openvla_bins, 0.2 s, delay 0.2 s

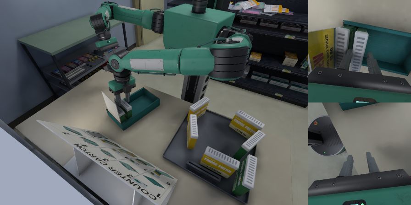R -241 -248 888, 23 84 48, -73 48 -49, 34. L -148 -6 720, -10 76 64, 72 -39 57, 39. Base. Camera 617, -1 -70 -71

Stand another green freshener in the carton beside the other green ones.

128 128 128 128 128 128 79 129 119 120 128 128 128 78 128 128 128
